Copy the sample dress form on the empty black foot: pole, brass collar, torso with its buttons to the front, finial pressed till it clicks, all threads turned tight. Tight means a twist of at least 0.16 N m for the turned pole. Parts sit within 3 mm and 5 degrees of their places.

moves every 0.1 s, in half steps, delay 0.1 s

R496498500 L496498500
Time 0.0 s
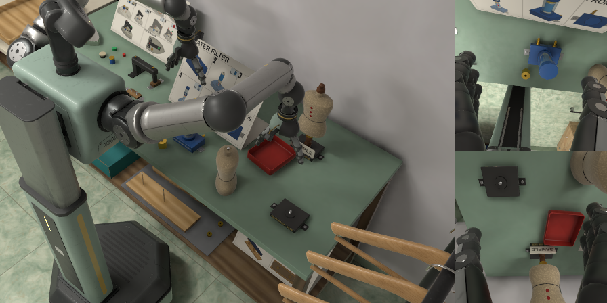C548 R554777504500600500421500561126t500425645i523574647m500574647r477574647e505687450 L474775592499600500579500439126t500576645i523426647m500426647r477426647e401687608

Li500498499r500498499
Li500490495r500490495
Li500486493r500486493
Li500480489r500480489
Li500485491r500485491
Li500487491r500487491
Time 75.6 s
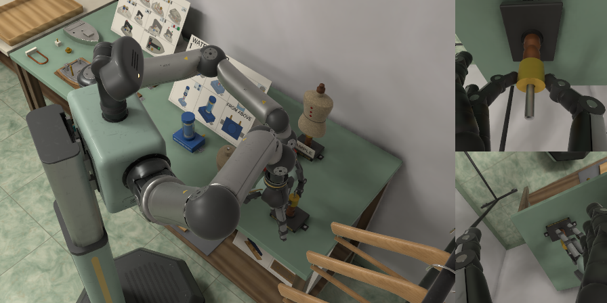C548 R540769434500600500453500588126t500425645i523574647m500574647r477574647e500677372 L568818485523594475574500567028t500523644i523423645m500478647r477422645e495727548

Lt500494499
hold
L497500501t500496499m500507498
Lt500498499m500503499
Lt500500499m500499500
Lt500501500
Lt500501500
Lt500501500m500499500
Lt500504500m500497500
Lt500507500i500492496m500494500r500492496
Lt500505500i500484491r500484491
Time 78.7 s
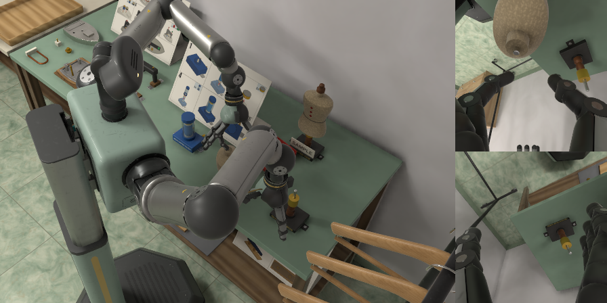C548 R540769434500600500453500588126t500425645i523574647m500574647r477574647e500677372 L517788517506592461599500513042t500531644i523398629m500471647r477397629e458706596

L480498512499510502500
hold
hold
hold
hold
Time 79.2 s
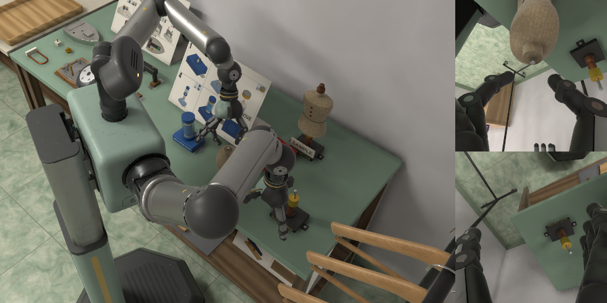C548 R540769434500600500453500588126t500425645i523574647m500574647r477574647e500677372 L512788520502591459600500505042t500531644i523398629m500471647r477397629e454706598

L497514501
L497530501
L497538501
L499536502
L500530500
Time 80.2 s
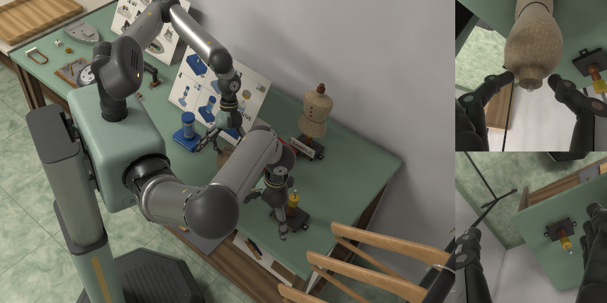C548 R540769434500600500453500588126t500425645i523574647m500574647r477574647e500677372 L512799520501591459600501505042t500531644i523398629m500471647r477397629e457712598

Lt500498501m500504500
Lt500494501m500507500
Lt500491501m500510500
Lt500493500m500505500
Lt500494500m500505500
Lt500495499m500508498
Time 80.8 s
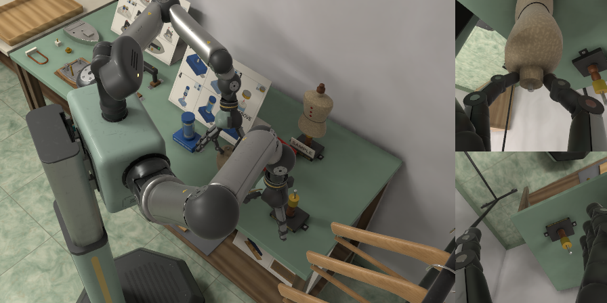C548 R540769434500600500453500588126t500425645i523574647m500574647r477574647e500677372 L512799520501591459600501505028t500524645i523398629m500478647r477397629e457712598

Lt500485494i500504504m500524490r500505504
Lt500477489i500506505m500536481r500506505
L497488501i500506505m500534482r500506505
L497466501t500478491i500506505m500533484r500506505
L503440495500498500500i500506505r500506505
L514420487500490500500i500507505r500507505
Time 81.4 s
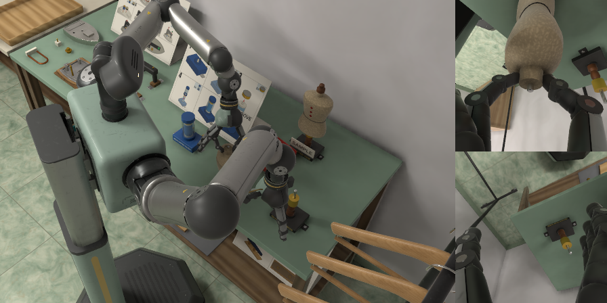C548 R540769434500600500453500588126t500425645i523574647m500574647r477574647e500677372 L512796520501591459600501505023t500521644i523404634m500480646r477404635e456710598

L535414474500480500500r500507504e508456473
L567418455500470500500r500507504
L586426441500466500500i500504503r500507504
L596432435500464500500i500505503r500507504
L596436435501464498500t500479492i500504502r500506503
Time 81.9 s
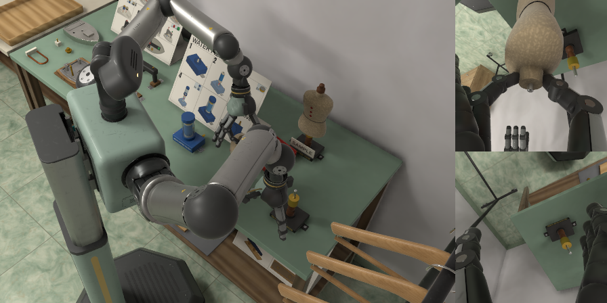C548 R539769435500600500453500588126t500425645i523574647m500574647r477574647e500677372 L524777513508591460598501522023t500521644i523411640m500480646r477413641e462700589

L594436436499464497500i500500499
L589436440499464497500i500501500r500503501
L581442445499464497500i500504502m500532484r500503501e541472406
L574450450501462498500i500506503e534476407
L566458457501462498500e531484412
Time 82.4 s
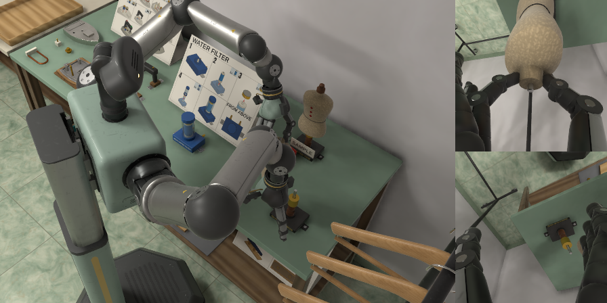C548 R540769434500600500453500588126t500425645i523574647m500574647r477574647e500677372 L553759494522592466583501556023t500521645i523416642m500480646r477421645e476693565

L556474462499464497500e526494425
L543498469499464497500t500480492i500503501m500531485
L527514481499468497500
L511522492500474500500
L500518500500484500500
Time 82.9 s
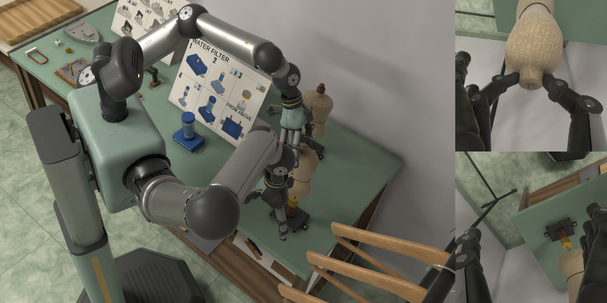C548 R540769434500600500453500588126t500425645i523574647m500574647r477574647e500677372 L567755484532592476560500580023t500521645i523422645m500480646r477422645e483692547

hold
hold
hold
L497500501
L500504500
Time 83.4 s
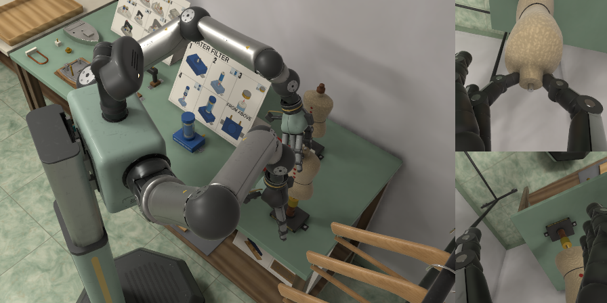C548 R540769434500600500453500588126t500425645i523574647m500574647r477574647e500677372 L568758484534592478554500584023t500521645i523423645m500480646r477422645e484693547

L501506498
L498506499
L497506501
L496506503
L495508502
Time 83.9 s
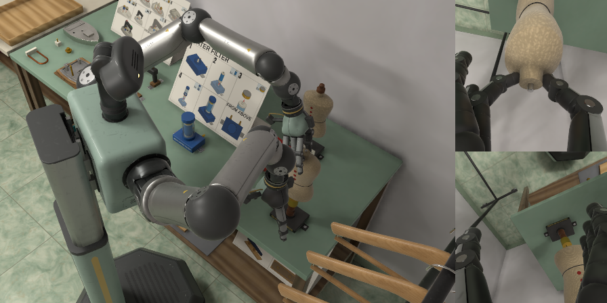C548 R540769434500600500453500588126t500425645i523574647m500574647r477574647e500677372 L568760484534592478554500584023t500521645i523423645m500480646r477422645e485694546

L495510502
L497496501
hold
hold
hold
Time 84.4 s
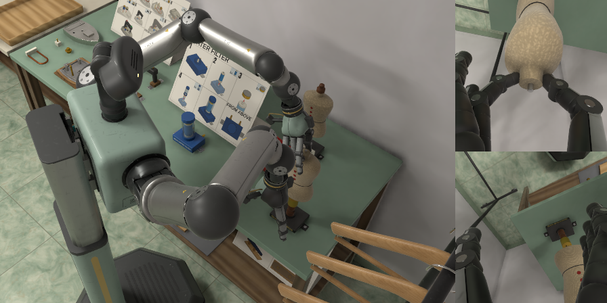C548 R540769434500600500453500588126t500425645i523574647m500574647r477574647e500677372 L568760484534592478554500584023t500521645i523423645m500480646r477422645e485694546

hold
hold
L495492502
L496488503
hold
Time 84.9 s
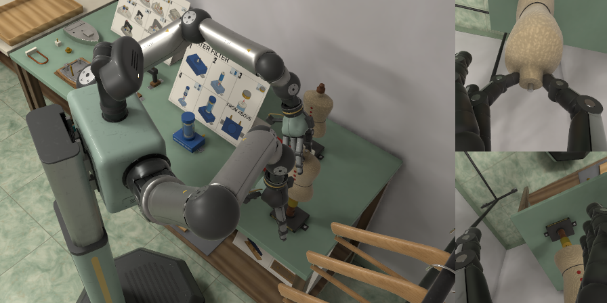C548 R540769434500600500453500588126t500425645i523574647m500574647r477574647e500677372 L568760484534592478554500584023t500521645i523423645m500480646r477422645e485694546

hold
hold
L495496502
L491496500
L491498500
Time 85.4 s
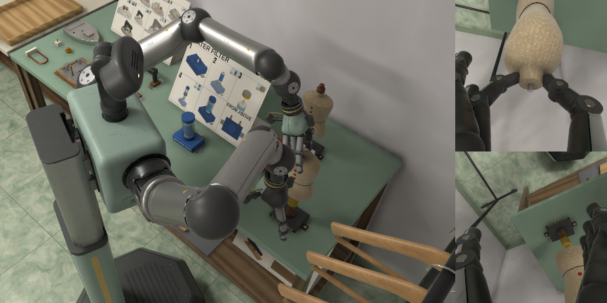C548 R540769434500600500453500588126t500425645i523574647m500574647r477574647e500677372 L568759484534592478554500584023t500521645i523423645m500480646r477422645e484694546

L493504501
L496506503
L496506503
L497508501
L496508500
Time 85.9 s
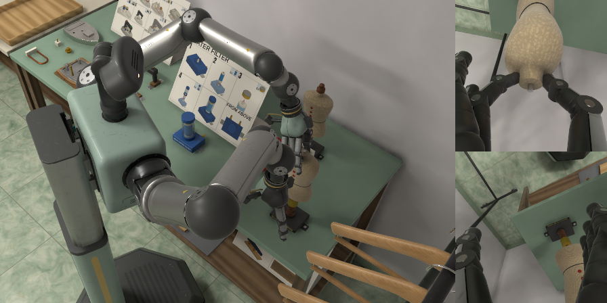C548 R540769434500600500453500588126t500425645i523574647m500574647r477574647e500677372 L568761484534592478554500584023t500521645i523423645m500480646r477422645e484694547

L496504500
L496500503
hold
hold
hold
L496510500t500484494m500527488
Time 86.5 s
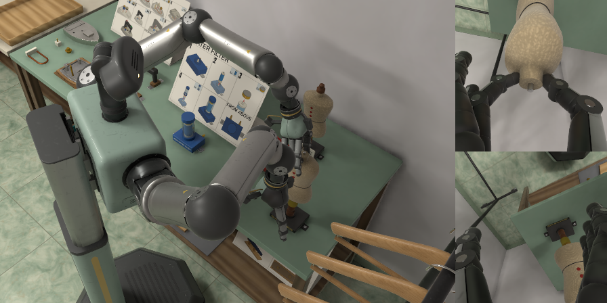C548 R540769434500600500453500588126t500425645i523574647m500574647r477574647e500677372 L568762484534592478554500584023t500521645i523423645m500480646r477422645e485695548

L496524500t500486495m500523490
L497530501t500488496m500521492
L496526503t500489496m500519493
L496520503t500490497m500518494
L497512501m500517494
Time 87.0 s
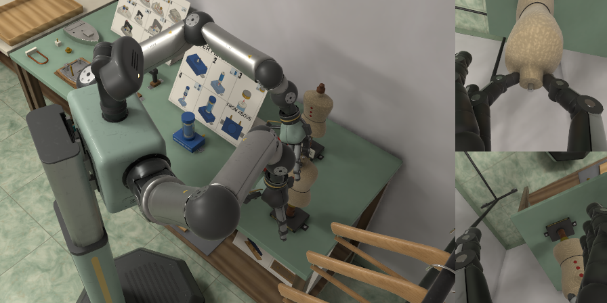C548 R540769434500600500453500588126t500425645i523574647m500574647r477574647e500677372 L568769484533592478554500584024t500522645i523423645m500480646r477422645e486698549

Lt500491497m500516494
Lm500515494
Lm500514495
Lt500492497
L497500501t500494498m500511496
Lt500498499m500504499
Lt500500501m500499500
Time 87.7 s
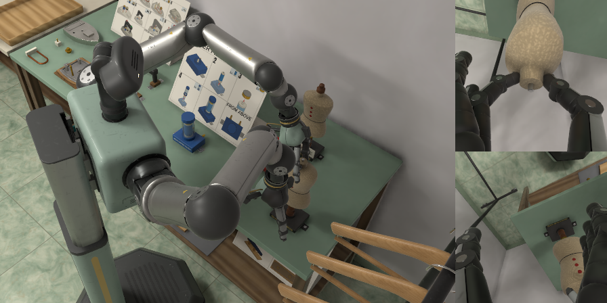C548 R540769434500600500453500588126t500425645i523574647m500574647r477574647e500677372 L568770484534592478554500584025t500523645i523423645m500480646r477422645e487699549

Lt500501500
Lm500499500
Lt500501500m500499500
Lt500503500m500497500
Lt500505500i500492496m500495500r500492496
Li500486492m500496500r500486492
Li500486492r500486492
L495494502t500501500i500487492r500487492
